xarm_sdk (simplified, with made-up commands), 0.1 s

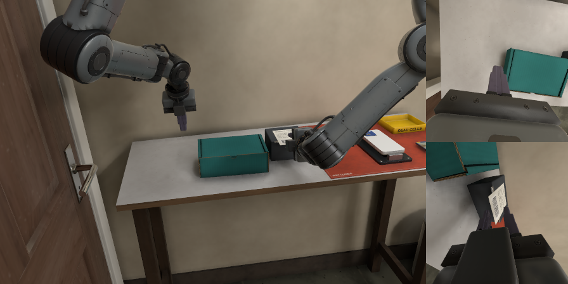R 266 -71 90, 94 -6 -34, 34 -2 94, 30. L 335 267 158, 34 -3 -94, -9 -100 0, 0. Base. Camera -668 272 565, 90 -9 -43, -13 -99 -7
right.set_servo_cartesian([265.9, -70.5, 89.9, 110.0, 0.0, 86.4])
right.set_gripper_position(272)
left.set_servo_cartesian([335.3, 266.8, 158.4, 179.9, -20.1, -5.0])
left.set_gripper_position(0)
base.move(0.0, 0.0, 0.0)

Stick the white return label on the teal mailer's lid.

right.set_servo_cartesian([280.2, -71.7, 87.9, 110.1, 0.0, 86.4])
base.move(-0.1, -0.2, 0.0)
